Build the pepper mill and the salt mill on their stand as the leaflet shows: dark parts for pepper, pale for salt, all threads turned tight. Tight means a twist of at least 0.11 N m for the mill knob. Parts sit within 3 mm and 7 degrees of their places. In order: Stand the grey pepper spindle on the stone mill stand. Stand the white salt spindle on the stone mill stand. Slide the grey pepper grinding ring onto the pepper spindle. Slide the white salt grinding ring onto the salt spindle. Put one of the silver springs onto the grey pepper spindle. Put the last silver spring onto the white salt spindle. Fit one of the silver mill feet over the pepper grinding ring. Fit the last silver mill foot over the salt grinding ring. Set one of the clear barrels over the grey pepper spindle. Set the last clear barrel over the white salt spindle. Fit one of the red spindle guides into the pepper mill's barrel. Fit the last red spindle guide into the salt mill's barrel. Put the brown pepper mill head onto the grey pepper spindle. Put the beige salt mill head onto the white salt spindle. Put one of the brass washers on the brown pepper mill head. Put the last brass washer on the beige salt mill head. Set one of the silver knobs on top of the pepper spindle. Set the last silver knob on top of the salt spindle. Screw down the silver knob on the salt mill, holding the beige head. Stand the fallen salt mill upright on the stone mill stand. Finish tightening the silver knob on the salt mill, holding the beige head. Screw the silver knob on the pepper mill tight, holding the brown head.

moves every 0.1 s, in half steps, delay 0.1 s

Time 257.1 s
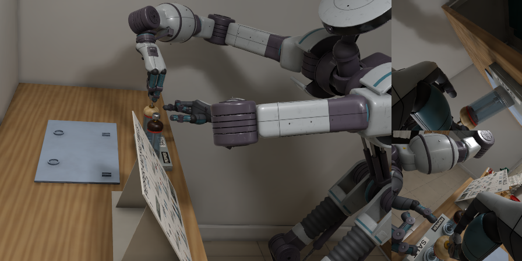C525 R484659643500600500535500406009t522539653i523580655m509556579e540621752 L503673649405500468532500405043t522486653i522399655m508446593e543630537

R500510500
R500510500
R500508500
R500510500
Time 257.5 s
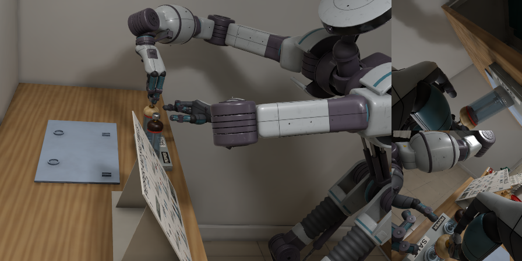C525 R484661643500600500535500406009t522539653i523580655m509556579e540622753 L503674649405500468532500405043t522486653i522399655m508446593e543630537

R500512500
R500512500
R500510500
R500510500
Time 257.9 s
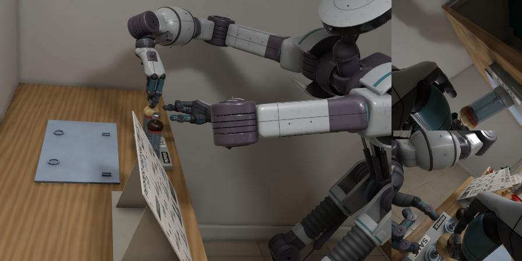C525 R484663643500600500534500406009t522539653i523580655m509556579e540623753 L503674649405500468532500405043t522486653i522399655m508446593e543630537

hold
R500498500
hold
hold
